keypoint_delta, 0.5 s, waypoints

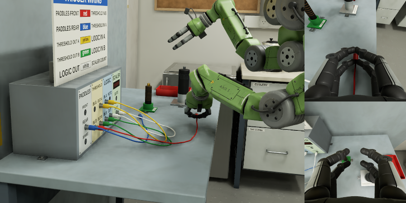R 98 135 1642, -77 62 17, 21 0 98, 26, tips 18 -21 147, 18 21 147, -18 21 146, -18 -21 147. L 178 366 1379, 4 63 78, 100 0 -5, 0, tips 18 3 145, 18 -5 145, -18 -8 146, -18 10 146. Base. Camera 1300, 1 23 97, 100 -3 0

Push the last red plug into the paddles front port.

R500500500499500496501500504t500500500i500500500m500501500r500500500 L433443374389500483395500460t500468476i500544462m500546460r500453462 B500500500
